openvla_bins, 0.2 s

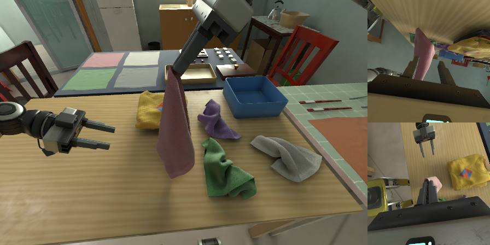R -5 -106 271, -57 61 56, -8 -71 70, 2. L -214 41 414, 90 24 35, -8 -71 70, 49. Base. Head -6 46. Camera 1234, 0 -70 -72

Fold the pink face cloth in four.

128 126 128 125 138 128 0 128 128 128 128 128 128 113 128 128 128 128 128
